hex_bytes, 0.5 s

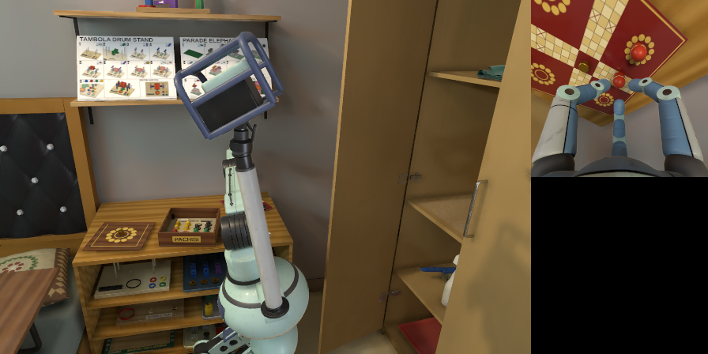R -129 804 1822, 5 100 9, -50 -5 86, 31, tips 0 -24 147, 20 12 147, -21 11 146. Base. Camera 858, 0 36 93, 100 -1 0

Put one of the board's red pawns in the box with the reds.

8027F585C800800800C77800800800800800800800800800800800800
